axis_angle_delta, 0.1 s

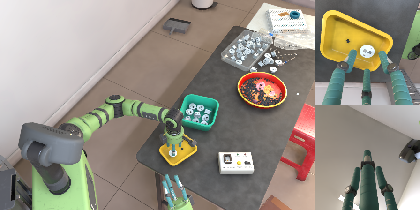R 393 -16 305, -15 65 74, -91 20 -36, 38. L 486 243 76, 0 0 -100, -31 -95 0, 49. Camera 267 -492 1323, 13 62 -77, 97 -25 -4

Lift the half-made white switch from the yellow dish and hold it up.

right position: 0.0 0.0 0.0
left position: -0.2 0.3 -1.8
